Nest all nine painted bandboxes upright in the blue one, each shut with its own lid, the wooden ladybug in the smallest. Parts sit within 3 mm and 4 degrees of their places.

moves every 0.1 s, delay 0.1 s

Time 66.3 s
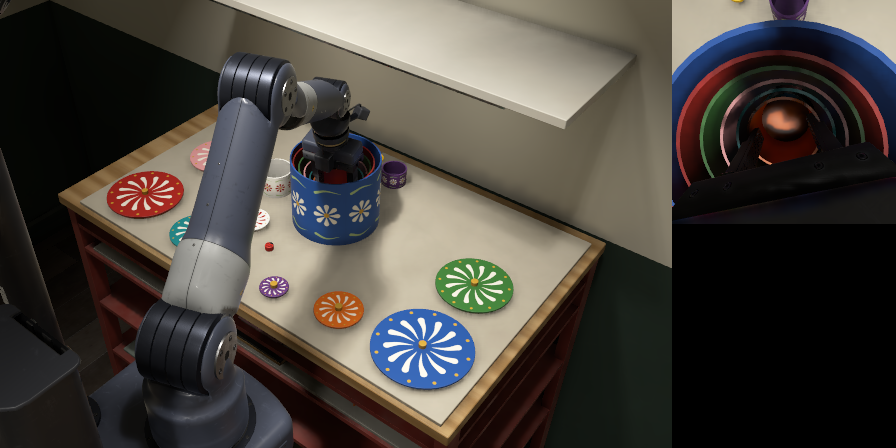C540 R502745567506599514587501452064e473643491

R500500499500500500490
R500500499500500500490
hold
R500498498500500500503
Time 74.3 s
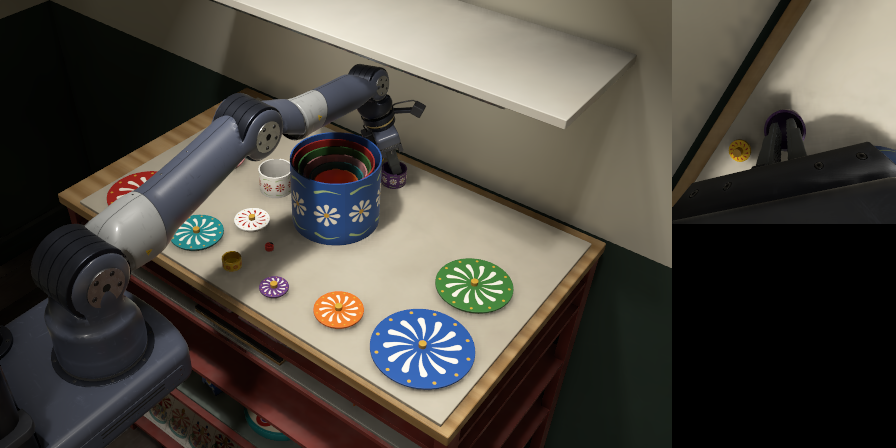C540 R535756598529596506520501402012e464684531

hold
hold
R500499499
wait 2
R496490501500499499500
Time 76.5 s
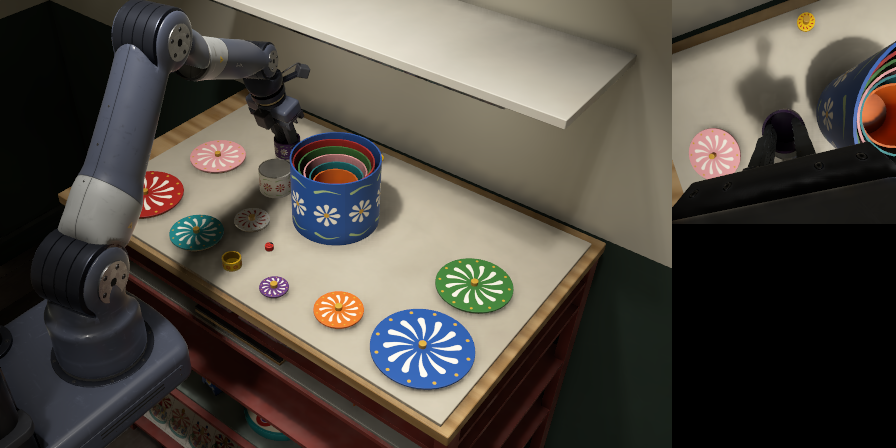C540 R474736595520595524579499439025e431633516

R491510493500497502500
R496507497
R499503498
R500501499
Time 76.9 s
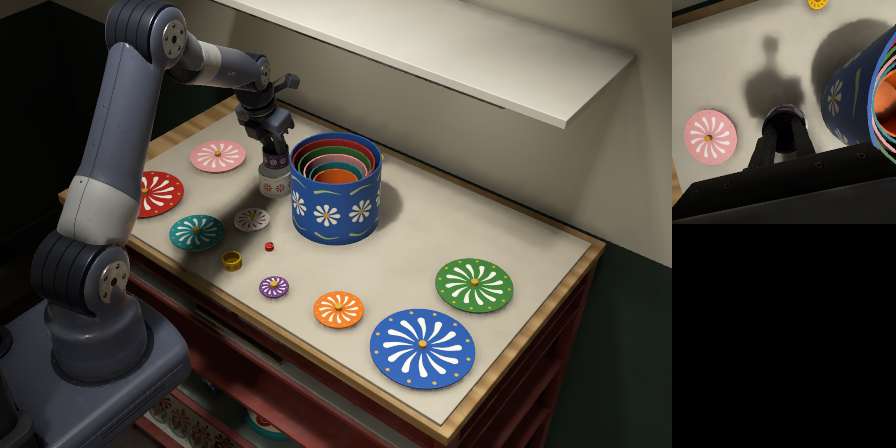C540 R470740592517595525581501442025e431633516

hold
hold
hold
R499510498501500500500
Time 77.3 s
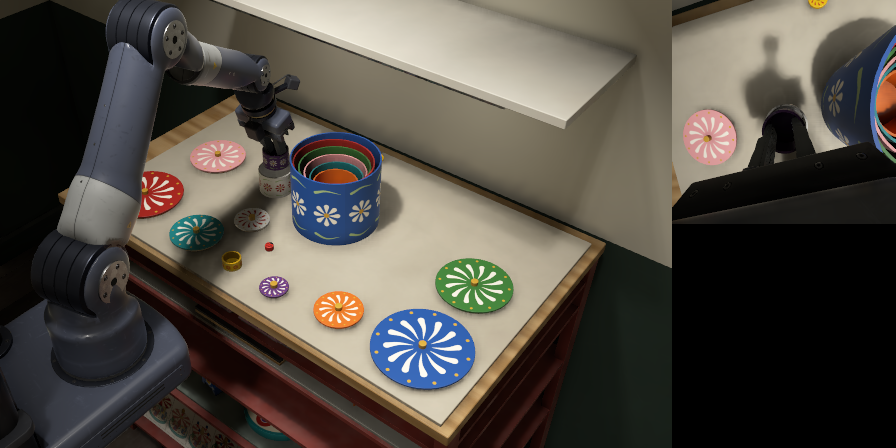C540 R470740592517596524581501442025e431633517

R497521498501500499500
R497528498
R499528499501500500500
R500524499
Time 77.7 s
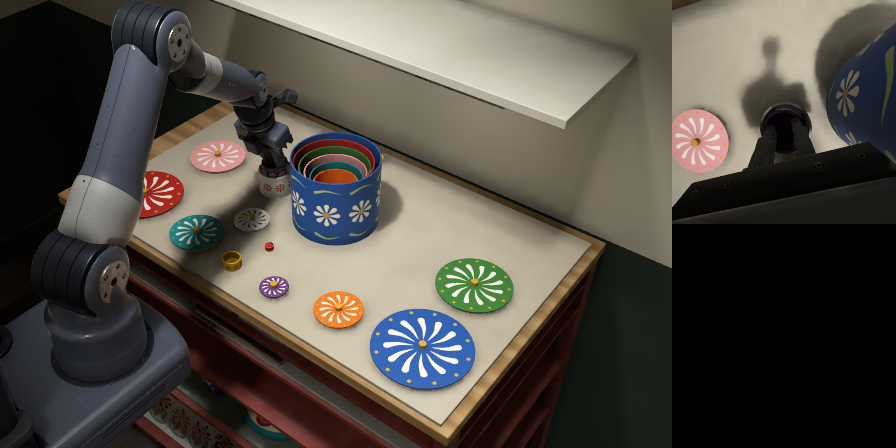C540 R469750592518595525581500442025e432636519

R500516499
R500507499
hold
hold
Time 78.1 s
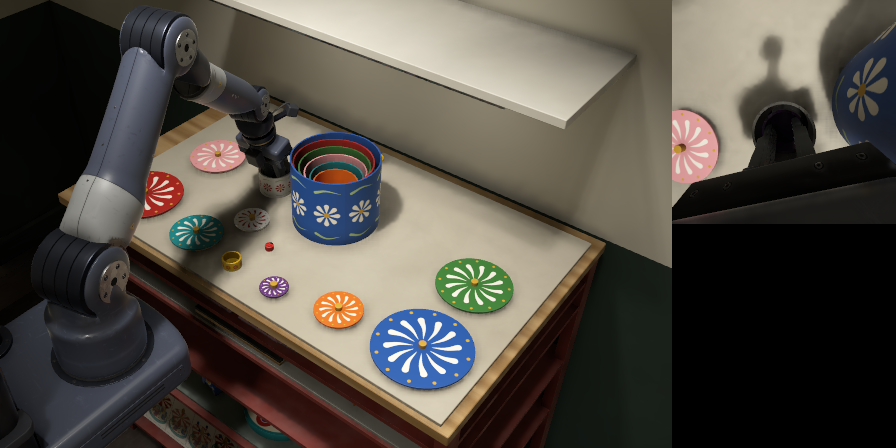C540 R469756592517595526581501442025e434640523

R500499499500500500490
R500500499500500500490
R500500499500500500497
hold
hold
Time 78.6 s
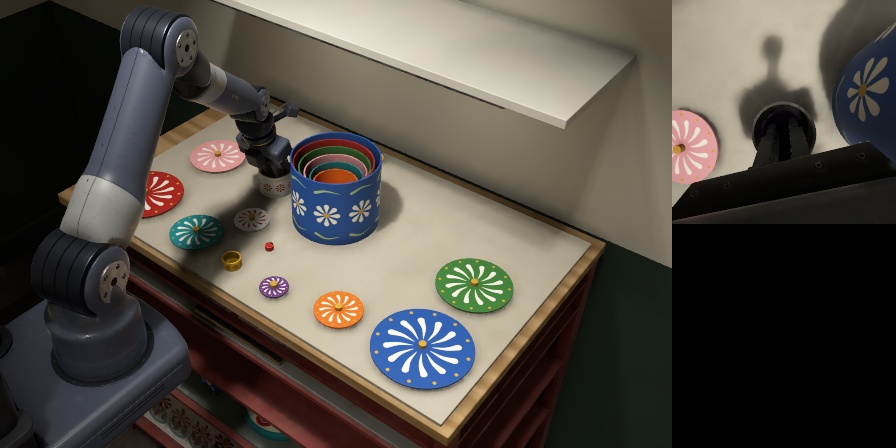C540 R469756592517595525581501442017e434640523

hold
R500492499
R500486499
R500487498
R499490498
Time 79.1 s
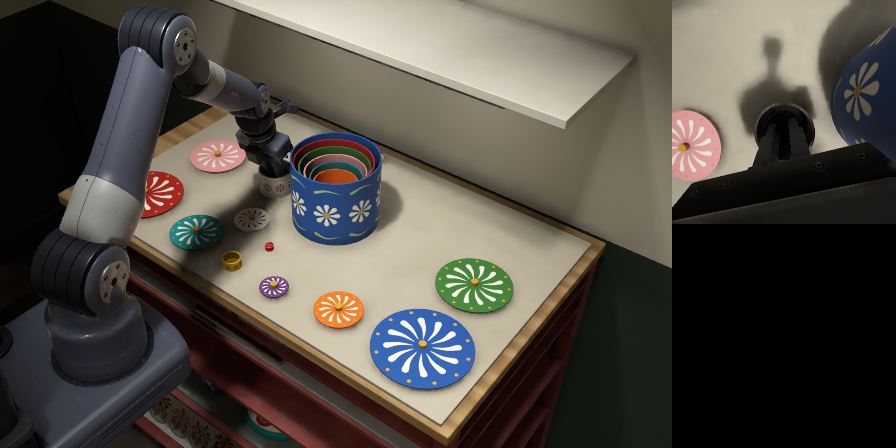C540 R469752592517595526581501442017e433638521

R500491499
R500490499500500500514
R500486499498500502500
R500484498495500503500
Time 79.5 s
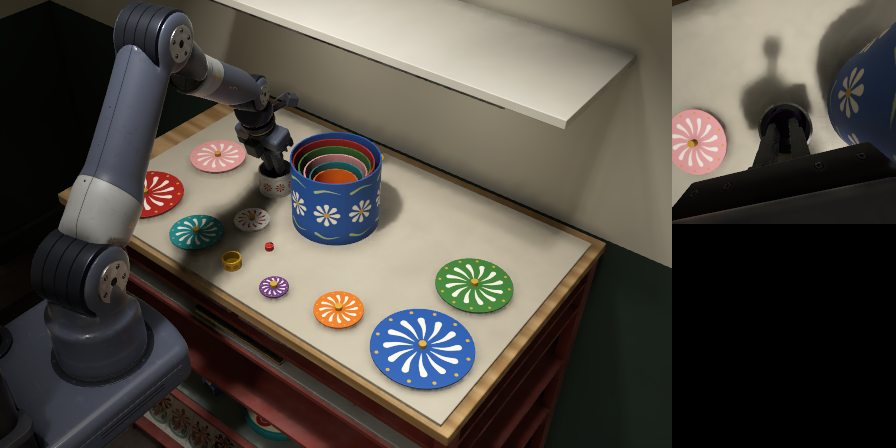C540 R469749592517595525581501442018e432636520

R500486498493499504500
R500490498492499505500
R500494499493500505500
R500496499495500504500
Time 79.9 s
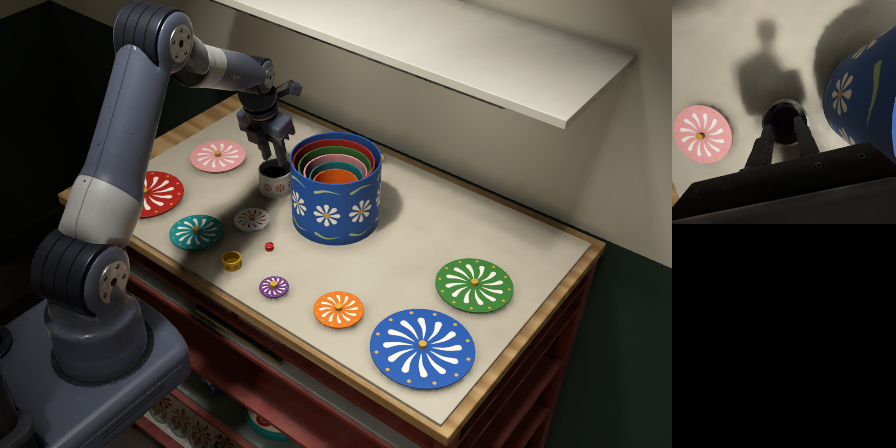C540 R469743592510598515582500443031e433637520

R500499499
R500501498
hold
hold
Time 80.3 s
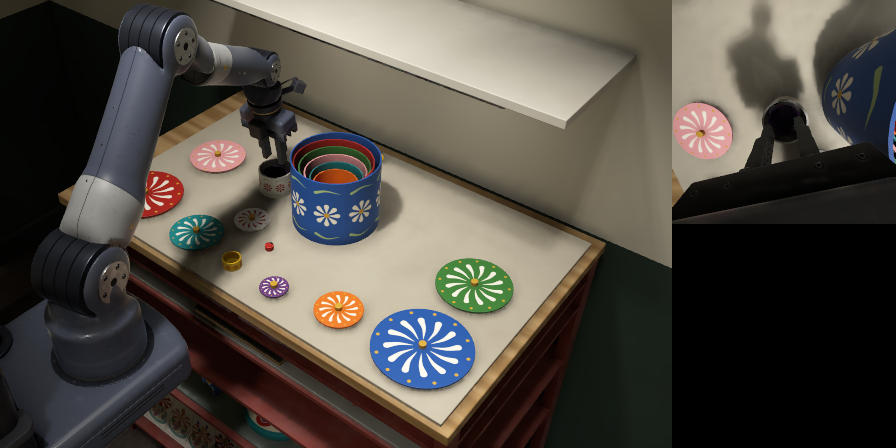C540 R469743592508599512582501443031e434638521

hold
R500509499
R500518499
R500518499
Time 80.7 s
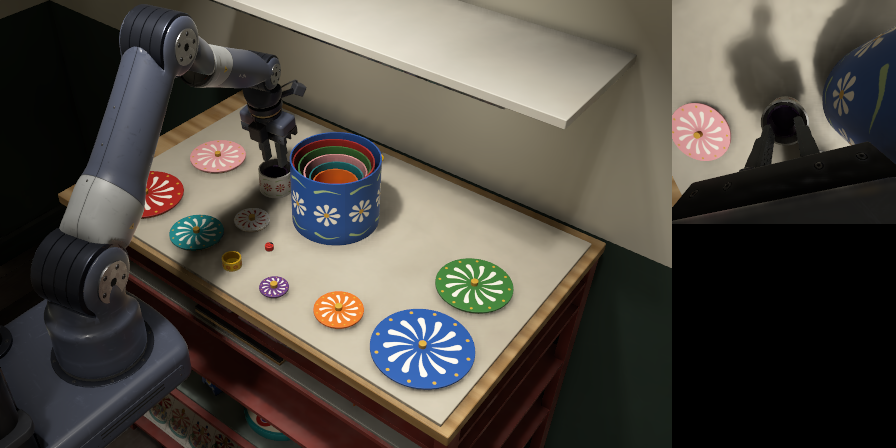C540 R469746592508599512582501443031e434639522

R500512498500500500517
R500506499
R500502499
hold
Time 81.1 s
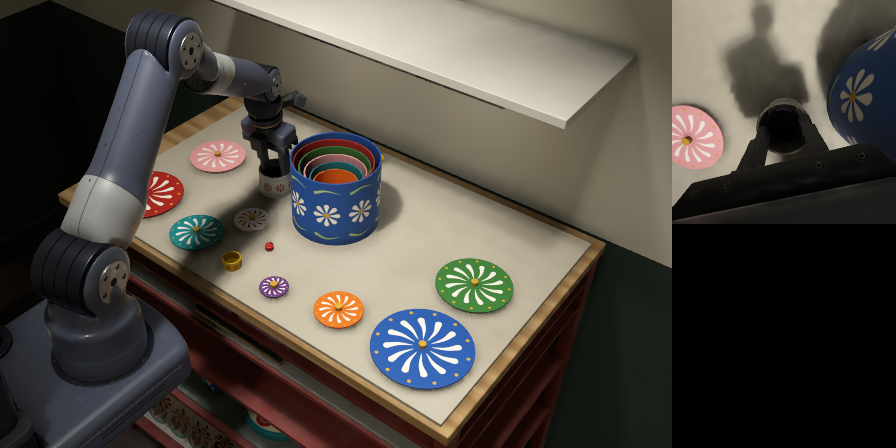C540 R469751592508599512582501443045e435641524

hold
hold
R500487498
R500473498
R500459498500501500500
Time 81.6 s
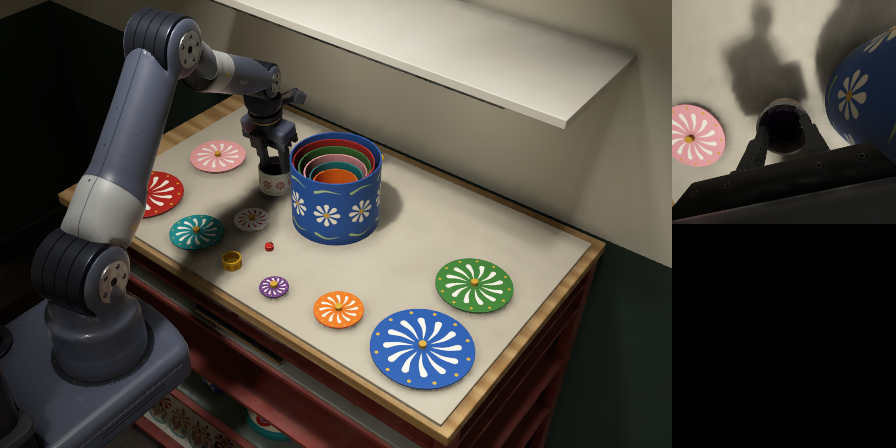C540 R469746592508599512582501443046e434639522

R501451497500502500500
R502446497500503500500
R503445495500503500500
R507446492500503500500
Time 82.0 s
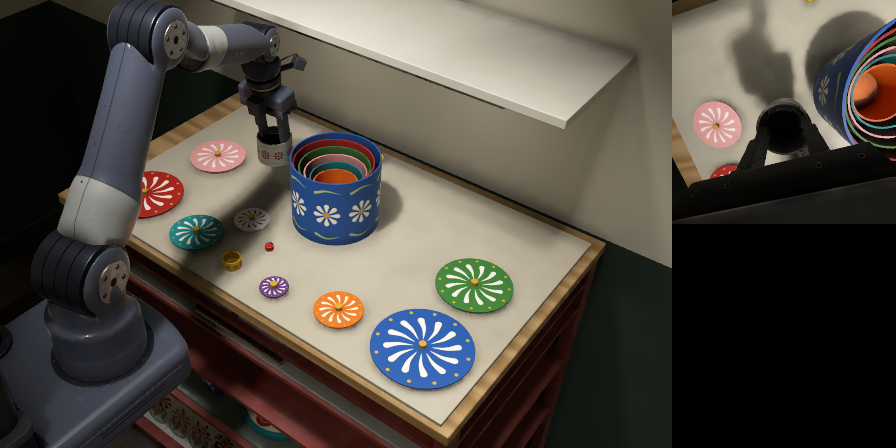C540 R470727591508599512580500440046e432633516

R512450488500503500500
R521465482500503500500
R529479476500503500500
R538494471500503500500
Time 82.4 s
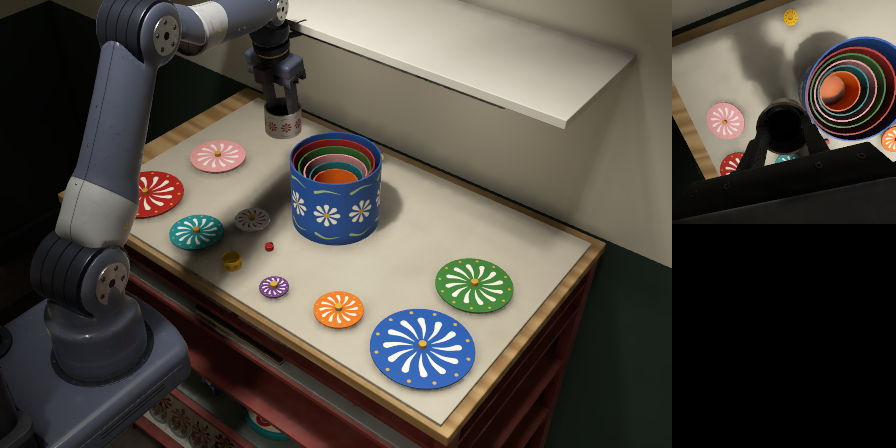C540 R477709585509599511577500437046e431627508

R542505468500503500500
R541517469500503500500
R535524473
R527527479500502500500
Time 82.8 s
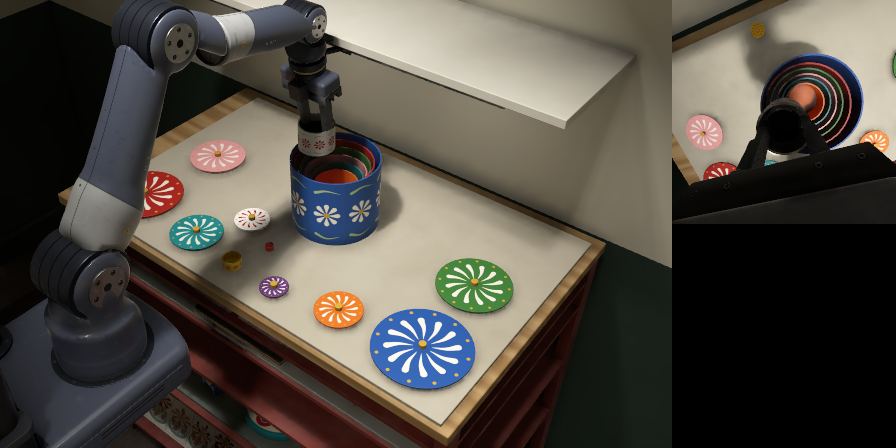C540 R496714571509599511574501433046e439628503

R519526485
R511522491
R505516495
R501509498
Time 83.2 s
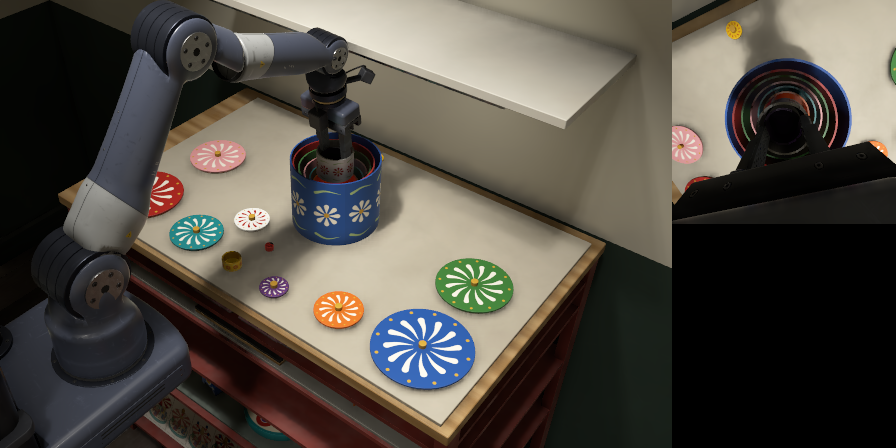C540 R502724567509599511573501432046e444630504

R500503499
hold
hold
R499508499500500499500
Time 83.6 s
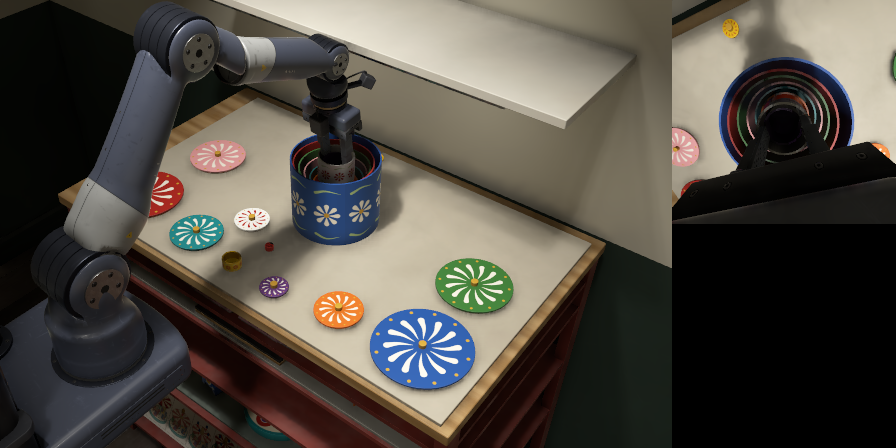C540 R502725567509599511573501432046e444631504

R499518500
R499527500500500499500
R500531499
R500530499
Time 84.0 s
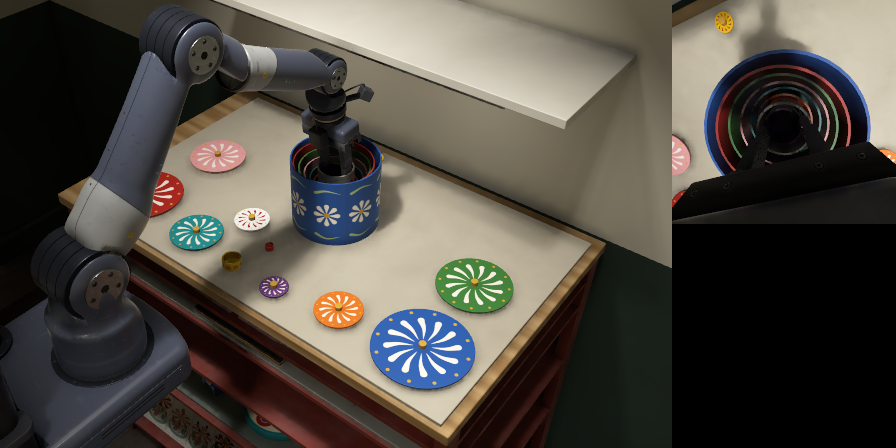C540 R502734567510599511573500432046e445633506

R500525499
R500519499
R499513499
R499505499
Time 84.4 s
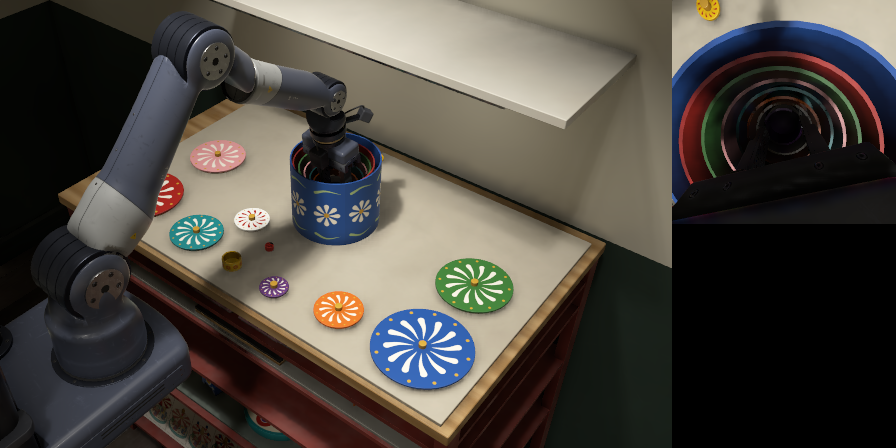C540 R502745567510599511573500432046e449637510

hold
hold
R500501499500500500490
R500501499500500500490
R500501499500500500490
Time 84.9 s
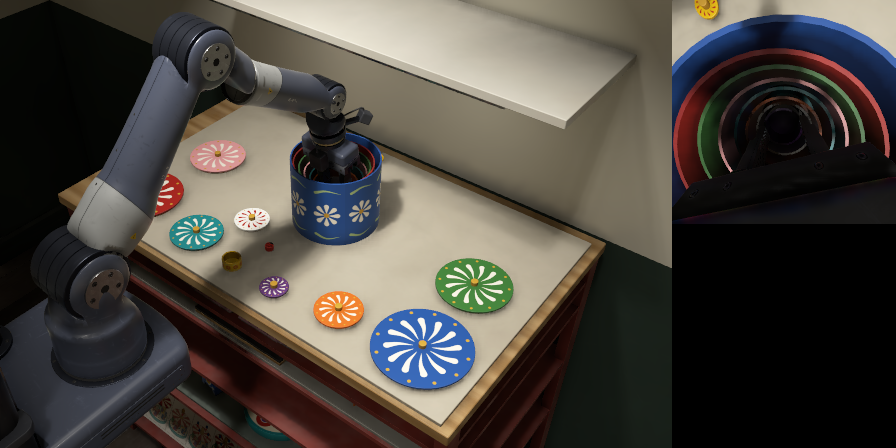C540 R502745567511599511573500432041e449637510

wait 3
R499499499
hold
R499499499500500500503
R500499499
hold
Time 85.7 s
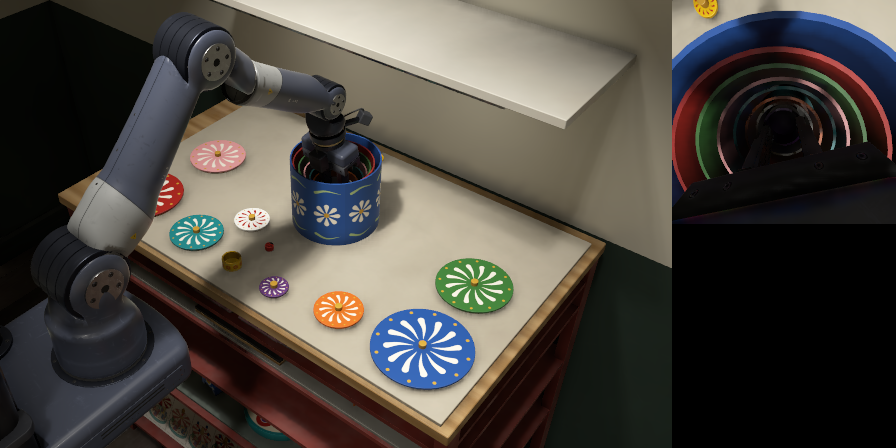C540 R501746567511599511573500432038e449637510

hold
R499489499
R498477498
R493466494
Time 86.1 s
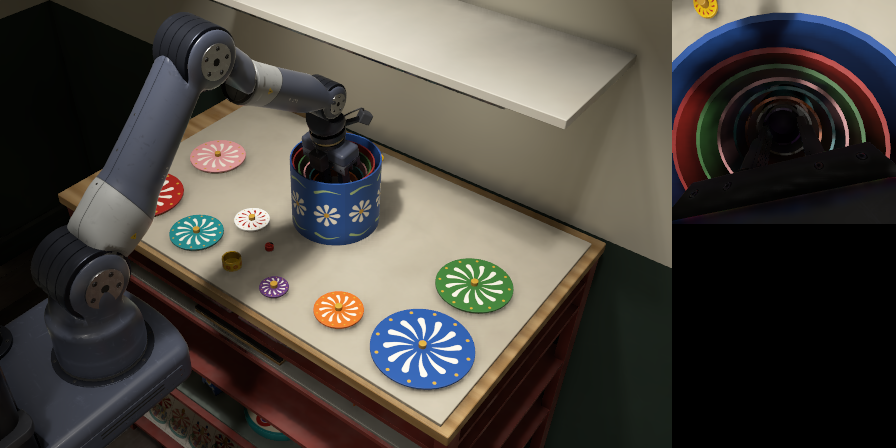C540 R502744567510599511573500432038e448637509

R487461489500499501494
R479461483500498501500
R472464478499498501482
R466473474499498501500
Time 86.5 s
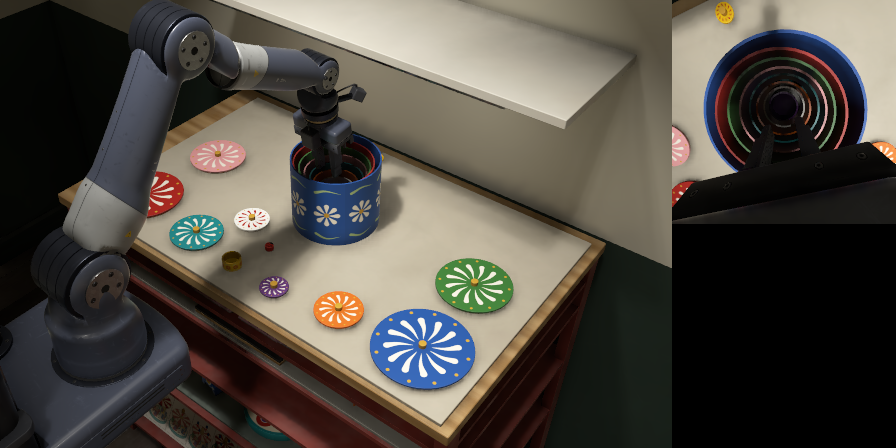C540 R495727562510599511575500433028e438625499

R464484472499497502484
R462498471499496502500
R461510471499497501492
R462519471499497501500
